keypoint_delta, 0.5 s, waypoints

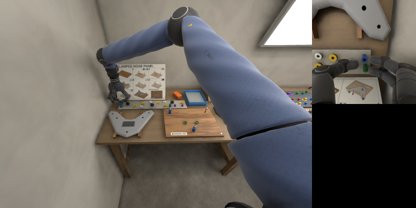R -276 534 673, -1 100 0, -100 -1 3, 24, tips 0 -24 159, 15 22 160, -15 22 160. Base. Camera 598, 0 64 77, 100 0 0

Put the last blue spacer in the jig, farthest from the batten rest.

R501542501t500500500i500500500m500500500 B500500500
